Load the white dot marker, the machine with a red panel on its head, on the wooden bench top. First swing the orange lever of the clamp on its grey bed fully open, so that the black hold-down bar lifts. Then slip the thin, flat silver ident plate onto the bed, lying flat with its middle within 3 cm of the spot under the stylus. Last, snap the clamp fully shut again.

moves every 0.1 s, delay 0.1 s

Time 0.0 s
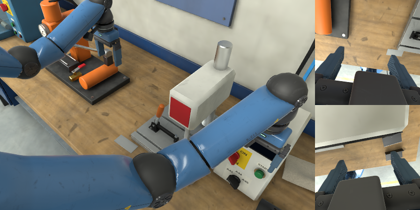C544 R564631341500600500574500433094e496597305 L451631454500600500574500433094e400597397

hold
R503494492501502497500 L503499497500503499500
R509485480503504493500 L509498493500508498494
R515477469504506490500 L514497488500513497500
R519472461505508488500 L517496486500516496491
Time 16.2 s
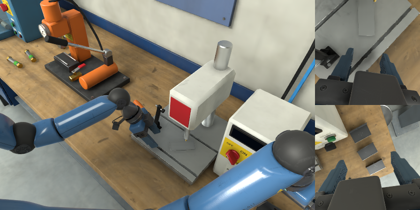C544 R577633313533594510558488419094e497626289 L497680394554584492484501401058e395643364

L476474536499516500497
L480475540500515500500
L482478543500514501500
L483481545500514501500
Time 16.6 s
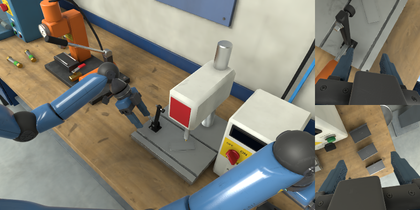C544 R578633313533594510558488419094e497626289 L485667411550584478459500409055e395637378

L484486546500514500500
L484493546500514500500
L485503541500513500500
L492517527500511500500
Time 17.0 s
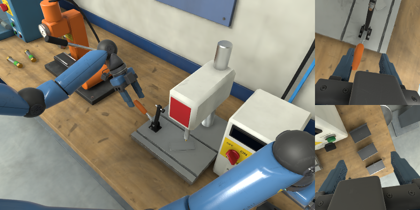C544 R577633313533594510558488419094e497626289 L477663431544584467440500420055e398624394

L500526512501507500500
L506525499501503500500
L508519493501501500462
L506512494
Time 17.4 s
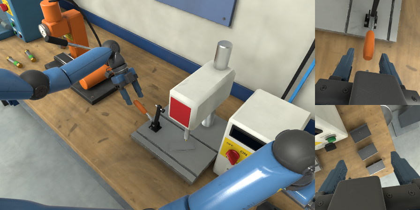C544 R577633314533594510558488419094e497626289 L477672436541583463432500426055e400618397

L503505497
L500501499
hold
hold
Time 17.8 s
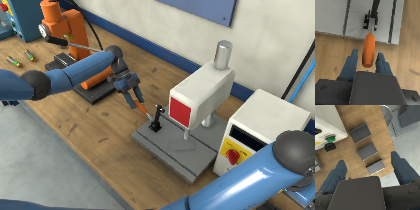C544 R578633313533594510558488419094e497626289 L479675434540584463432500426032e401618397

hold
hold
hold
L503491497501500502490
L508482493502500503500
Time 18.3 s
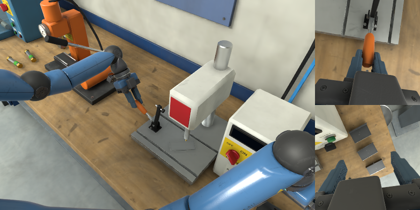C544 R577633313533594510558488419094e497626289 L478675434540584463432500426024e401619397

L515473487503500503500
L520469482504501502500
L525472477504502503500
L528477474503501504500
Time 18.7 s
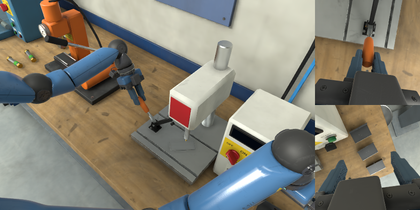C544 R577633314533594510558488419094e497626289 L484665428534589469433500426024e407617392

L531483472503500503500
L531489471503501503500
L530496472503501503500
L527501474503501503500
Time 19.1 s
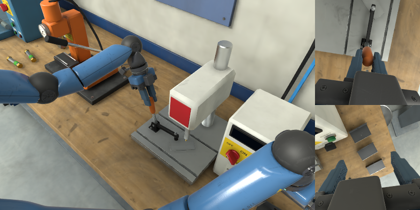C544 R577633313533594510558488419094e497626289 L495658419529592474433500426024e414613387

L520504481502500502500
L514504486501499501500
L506502493
hold
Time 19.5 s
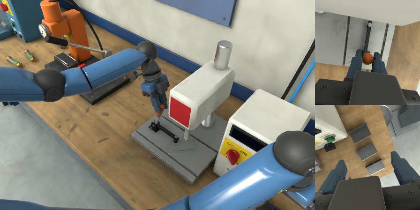C544 R577633313533594510558488419094e497626289 L504659411524595478433500426024e421606383

hold
R502501498 L503501496
L503501496499500499530
L502501497
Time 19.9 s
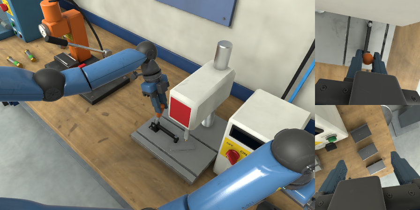C544 R577633314533594510558488419094e497626289 L504659411524595478433500426024e421606383

L502501498
L501500498
L500499499
L497492502
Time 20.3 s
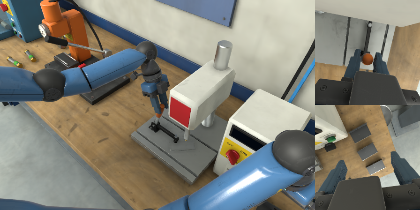C544 R577633313533594510558488419094e497626289 L504659411525594478433500426036e421607383

R499499500 L493483505500500499507
L486476506502500497500
R499499499 L478475506505500495507
L472483503508501492500
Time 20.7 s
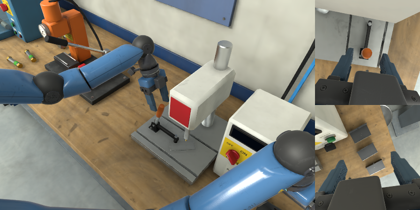C544 R578633313533594510558488419094e497626289 L501652412527594479433503426058e418611383

L470493499510501491506
R500500500 L470498497510500491500
L471498498510500490504
L473498498509500491500
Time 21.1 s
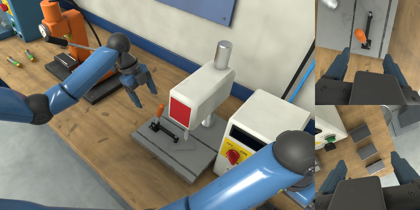C544 R578633313533594510558488419094e497626289 L487647412541591494435525428075e402633376

R499499500 L478499498507500493500
L486499499505500496500
hold
hold
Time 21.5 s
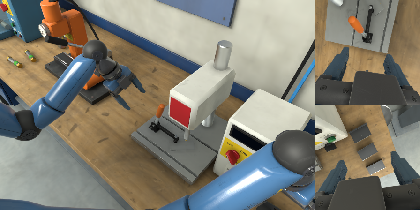C544 R577633313533594510558488419094e497626289 L479647412549587503438537431075e395639372

hold
L500500500
hold
hold
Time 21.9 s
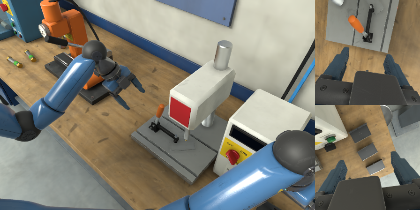C544 R578633313533594510558488419094e497626289 L479647412549587503437537431075e395640372

hold
hold
hold
L500500500
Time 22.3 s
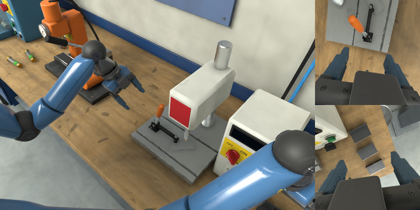C544 R577633313533594510558488419094e497626289 L479647412549587503437537431075e395639372

hold
hold
hold
hold
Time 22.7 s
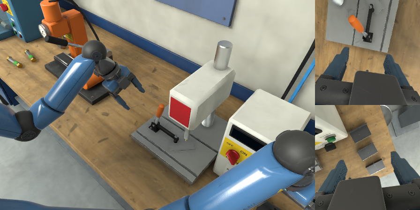C544 R577633313533594510558488419094e497626289 L479647412549587503437537431075e395639372

done
